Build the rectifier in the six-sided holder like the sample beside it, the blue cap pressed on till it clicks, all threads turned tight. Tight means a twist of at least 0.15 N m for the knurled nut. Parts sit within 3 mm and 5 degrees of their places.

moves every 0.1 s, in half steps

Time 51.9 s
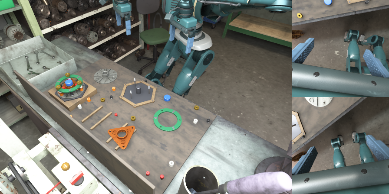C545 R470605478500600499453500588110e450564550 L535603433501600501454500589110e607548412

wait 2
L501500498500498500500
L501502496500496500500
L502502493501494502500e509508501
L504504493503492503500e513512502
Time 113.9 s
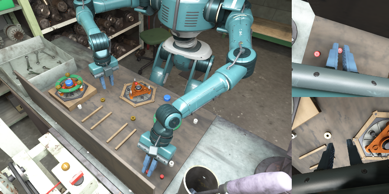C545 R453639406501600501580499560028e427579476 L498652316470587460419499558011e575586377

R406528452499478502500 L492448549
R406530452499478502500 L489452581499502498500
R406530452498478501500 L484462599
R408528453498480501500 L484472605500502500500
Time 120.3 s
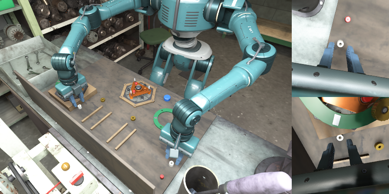C545 R424649391500600500564500577028e435584464 L520650325491599487419500558028e585581375

L497526497
L496536495
L497532497
L498518499
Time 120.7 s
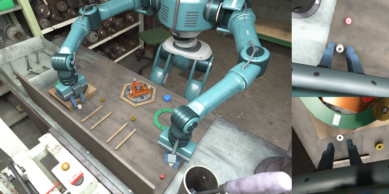C545 R424649390500600500564500577028e435584464 L519656324491599487419500558028e583584375

hold
L500502500
L500500500500500500472
hold
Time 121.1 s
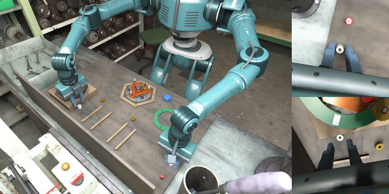C545 R424649390500600500564500577028e435584464 L519657325491599487419500558019e583584375

L500500500
hold
L500498500
L495484512
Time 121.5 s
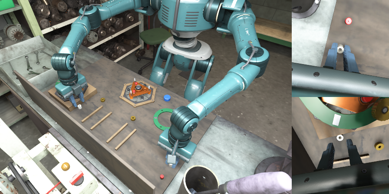C545 R424649390500600500564500577028e435584464 L519656325491599487419500558015e583584375

L487468527
L471464557500502500500
L459470584
L455478598500502500500
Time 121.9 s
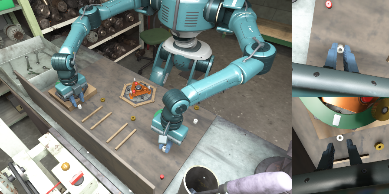C545 R424649391500600500564500577028e435584464 L513649338491599487419500559015e585580375

L453478598502502499500
L453480598502504499500e480478502
L453478598
L453480600
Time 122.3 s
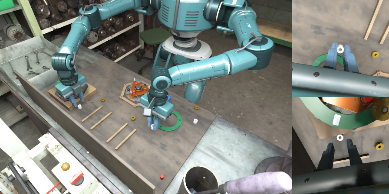C545 R424649391500600500564500577028e435584464 L503645359491599487420501560015e582576375

L453480598502502501500
L453480598
L453482598500504500500
L451484599
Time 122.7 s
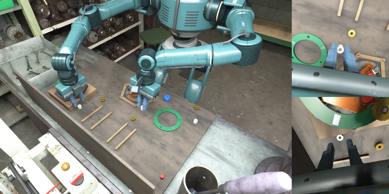C545 R424649390500600500564500577028e435584464 L493641380491599488422500562015e573574377

L453484598
L453486600502502499500
L455492598
L463500578502502499500
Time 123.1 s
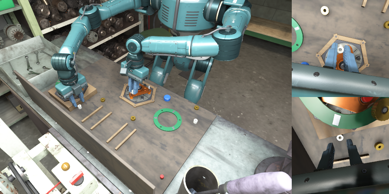C545 R424649391500600500564500577028e435584464 L483639400491599488422500563015e560572382

L473508554
L486508529501502502500
hold
hold
